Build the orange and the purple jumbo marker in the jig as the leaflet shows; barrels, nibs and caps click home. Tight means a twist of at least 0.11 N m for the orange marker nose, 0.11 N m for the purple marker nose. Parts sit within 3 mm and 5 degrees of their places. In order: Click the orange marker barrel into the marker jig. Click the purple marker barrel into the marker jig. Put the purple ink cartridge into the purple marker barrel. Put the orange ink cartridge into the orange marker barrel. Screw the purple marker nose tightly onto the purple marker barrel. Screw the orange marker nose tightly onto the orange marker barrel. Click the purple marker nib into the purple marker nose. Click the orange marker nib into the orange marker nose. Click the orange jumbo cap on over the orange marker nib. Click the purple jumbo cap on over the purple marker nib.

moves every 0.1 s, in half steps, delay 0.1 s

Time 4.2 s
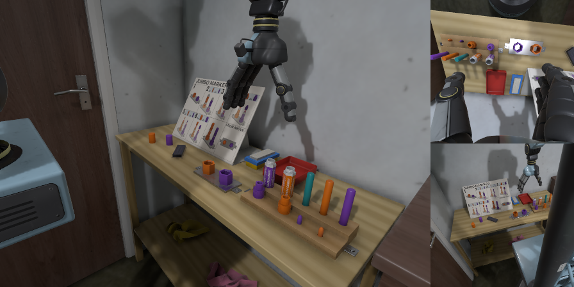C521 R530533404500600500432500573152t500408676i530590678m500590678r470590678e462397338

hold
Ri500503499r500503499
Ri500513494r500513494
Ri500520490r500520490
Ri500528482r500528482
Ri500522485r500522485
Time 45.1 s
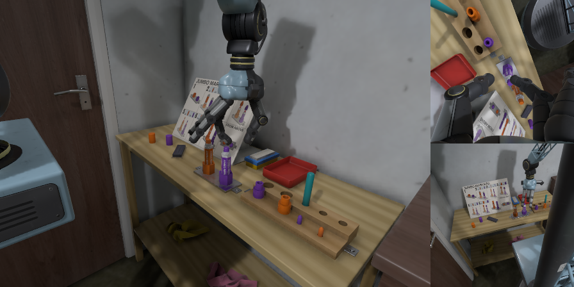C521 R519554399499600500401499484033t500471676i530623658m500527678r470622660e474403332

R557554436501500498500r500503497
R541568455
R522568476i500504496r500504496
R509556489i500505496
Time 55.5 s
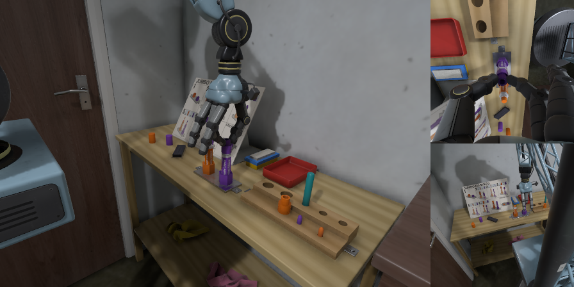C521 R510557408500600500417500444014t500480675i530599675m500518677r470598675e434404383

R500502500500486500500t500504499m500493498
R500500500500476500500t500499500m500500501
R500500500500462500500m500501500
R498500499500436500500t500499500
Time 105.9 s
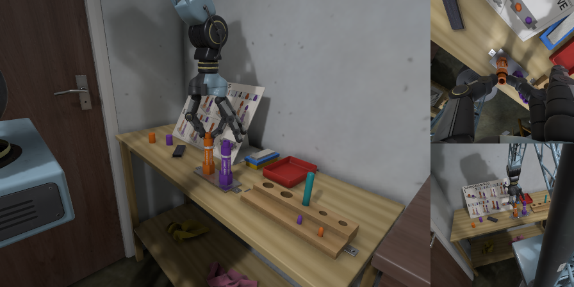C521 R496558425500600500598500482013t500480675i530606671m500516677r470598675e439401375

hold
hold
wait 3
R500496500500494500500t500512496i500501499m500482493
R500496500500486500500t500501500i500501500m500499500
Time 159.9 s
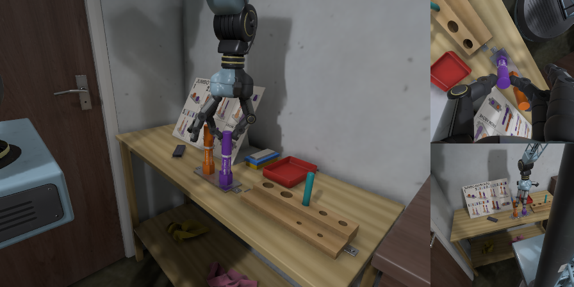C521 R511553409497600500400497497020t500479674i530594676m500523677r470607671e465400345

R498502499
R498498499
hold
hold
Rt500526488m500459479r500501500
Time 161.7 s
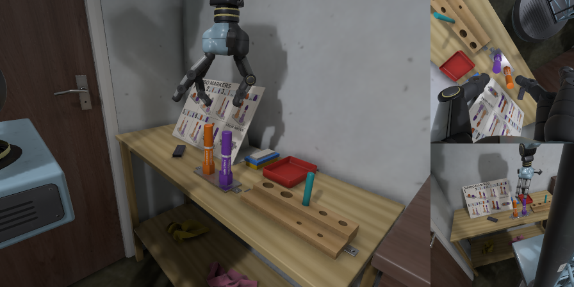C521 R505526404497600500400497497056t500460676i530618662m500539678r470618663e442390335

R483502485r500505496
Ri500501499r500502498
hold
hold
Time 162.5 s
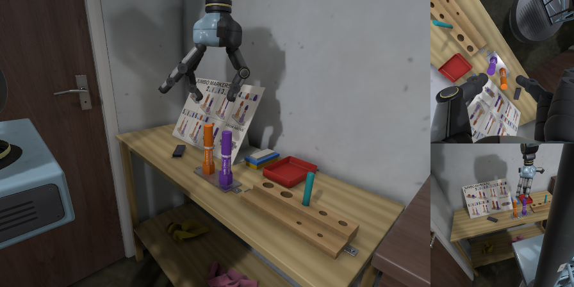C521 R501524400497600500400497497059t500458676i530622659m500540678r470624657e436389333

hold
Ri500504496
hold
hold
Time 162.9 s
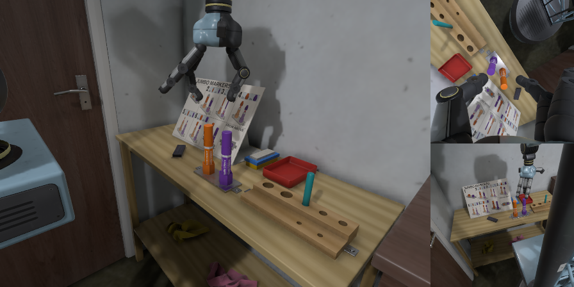C521 R501524400497600499400497497059t500458676i530622659m500540678r470624657e436389333

hold
hold
hold
hold
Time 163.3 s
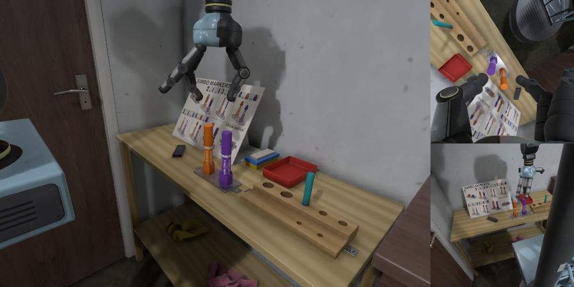C521 R501524400497600499400497497059t500458676i530622659m500540678r470624657e436389333

done
